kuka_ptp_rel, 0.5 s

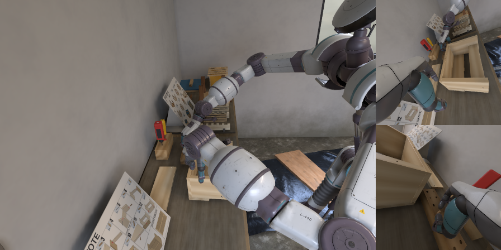R joints 83 55 -96 91 87 -23 -12, 738 -229 875, 10 11 -99, 71 69 15, 7, tips 24 39 133, 27 78 135, 9 54 93. L joints 59 51 -42 108 79 -73 -18, 647 197 1056, 0 1 -100, -49 87 1, 41, tips 21 -16 153, 22 -101 155, 8 -54 93. Torso joints 544. Base. Camera 536 945 1704, 14 -86 -49, -99 -11 -9

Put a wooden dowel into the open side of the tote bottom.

R: GRIP(0.2)
R: SET_thumb({thumb_x -0.4, thumb_y 4.1, thumb_z -0.2})
R: SET_index({index_x 0.0, index_y -5.2, index_z -0.1})
L: GRIP(41.5)
